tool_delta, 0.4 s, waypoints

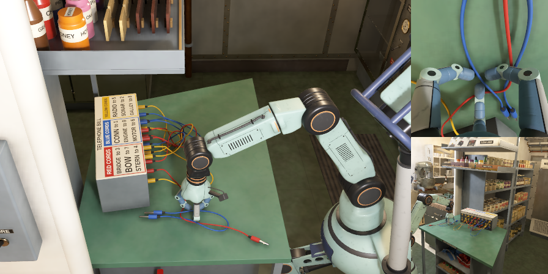R -16 1113 933, -3 100 1, -82 -2 -58, 21, tips 0 -18 132, 16 9 132, -16 9 132. Base. Camera 1112, 1 65 76, 100 -2 0

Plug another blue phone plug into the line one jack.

R500500503500500500490t500506500i496498500m505497500 B500500500
